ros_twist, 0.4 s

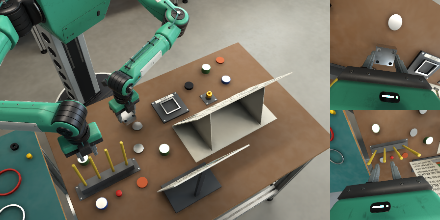R 627 -406 253, 0 0 -100, 35 94 0, 32. L 516 -155 68, 0 -1 -100, 15 99 -1, 55. Camera 1061 -548 1080, -36 42 -83, 76 65 0

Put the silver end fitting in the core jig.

right_twist: {linear: {x: 0.000, y: 0.001, z: 0.000}, angular: {x: 0.00, y: 0.00, z: 0.00}}
right_gripper: {position: 0.032}
left_twist: {linear: {x: 0.137, y: 0.221, z: 0.008}, angular: {x: -0.01, y: 0.00, z: -0.24}}
left_gripper: {position: 0.036}
